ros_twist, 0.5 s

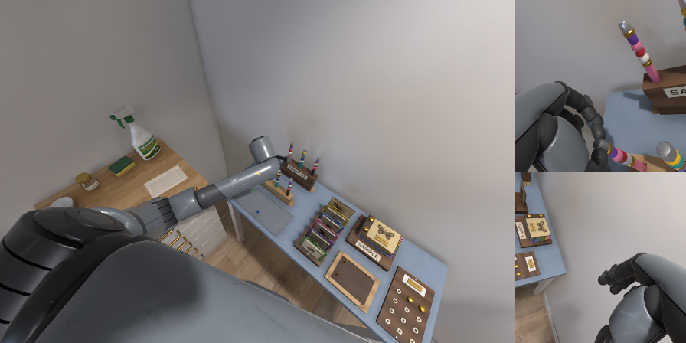R 253 -681 1362, -25 -12 -96, 93 24 -28, 96, tips 17 -13 122, 29 106 123, 6 107 125, -18 107 121. L 593 179 958, -1 2 -100, -95 -30 0, 1, tips 18 -33 107, 25 -57 108, 6 -44 70, -13 -40 62. Base. Head 22 53. Camera 118 28 1559, 56 22 -80, 37 -93 0

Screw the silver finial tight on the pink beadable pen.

right_twist: {linear: {x: 0.000, y: 0.000, z: 0.000}, angular: {x: 0.00, y: 0.00, z: 0.00}}
right_gripper: {position: 0.096}
right_thumb: {thumb_x: 0.000, thumb_y: 0.000, thumb_z: 0.000}
right_index: {index_x: 0.000, index_y: 0.000, index_z: 0.000}
right_middle: {middle_x: 0.000, middle_y: 0.000, middle_z: 0.000}
right_ring: {ring_x: 0.000, ring_y: 0.000, ring_z: 0.000}
left_twist: {linear: {x: 0.005, y: -0.008, z: -0.001}, angular: {x: 0.00, y: 0.01, z: -1.93}}
left_gripper: {position: 0.000}
left_thumb: {thumb_x: 0.000, thumb_y: 0.000, thumb_z: 0.000}
left_index: {index_x: 0.000, index_y: 0.002, index_z: -0.001}
left_middle: {middle_x: 0.000, middle_y: 0.000, middle_z: -0.011}
left_ring: {ring_x: 0.000, ring_y: -0.001, ring_z: -0.006}
cmd_vel: {linear: {x: 0.000, y: 0.000}, angular: {z: 0.000}}
head: {pan: 0.00, tilt: 0.00}
